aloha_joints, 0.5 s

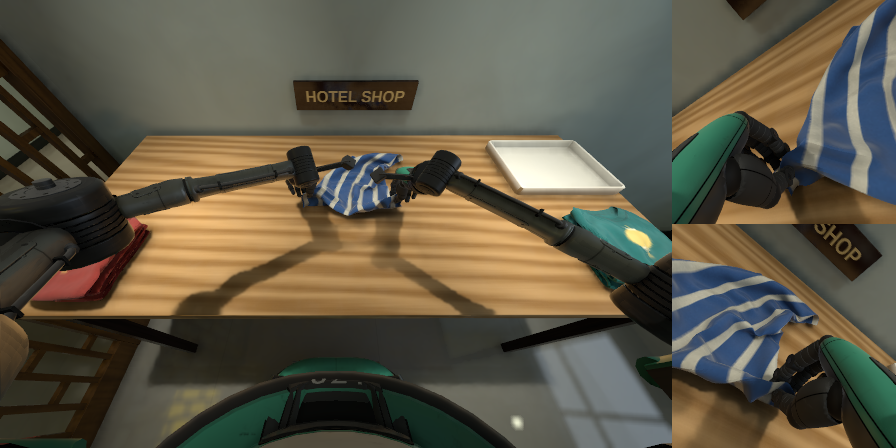R joints 50 48 -60 107 28 -69 58, 542 -170 871, 5 0 -100, 100 -3 5, 0, tips 18 47 122, 26 57 126, 5 54 126, -13 49 122, -27 50 110. L joints 73 28 -88 88 32 -74 85, 581 80 849, 3 1 -100, -96 -27 -3, 0, tips 16 -47 120, 22 -59 125, 4 -60 125, -12 -57 122, -28 -58 109. Torso joints 280. Base. Head 0 48. Camera 116 0 1326, 60 0 -80, 0 -100 0
[1.281, 0.491, -1.537, 1.533, 0.558, -1.300, 1.483, 0.00, 0.016, -0.047, 0.120, 0.022, -0.059, 0.125, 0.004, -0.060, 0.125, -0.012, -0.057, 0.122, -0.028, -0.058, 0.109, 0.877, 0.829, -1.044, 1.864, 0.496, -1.210, 1.012, 0.00, 0.018, 0.047, 0.122, 0.026, 0.057, 0.126, 0.005, 0.054, 0.126, -0.013, 0.049, 0.122, -0.027, 0.050, 0.110, 0.280, 0.000, 0.000, 0.000, 0.001, 0.839]

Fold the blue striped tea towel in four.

[1.305, 0.627, -1.535, 1.710, 0.577, -1.275, 1.414, 0.00, 0.019, -0.066, 0.111, 0.020, -0.044, 0.119, 0.004, -0.053, 0.122, -0.012, -0.056, 0.122, -0.027, -0.057, 0.109, 0.877, 0.829, -1.044, 1.864, 0.496, -1.211, 1.012, 0.00, 0.019, 0.069, 0.110, 0.020, 0.038, 0.118, 0.004, 0.046, 0.121, -0.013, 0.049, 0.122, -0.027, 0.050, 0.110, 0.280, 0.000, 0.000, 0.000, 0.000, 0.838]
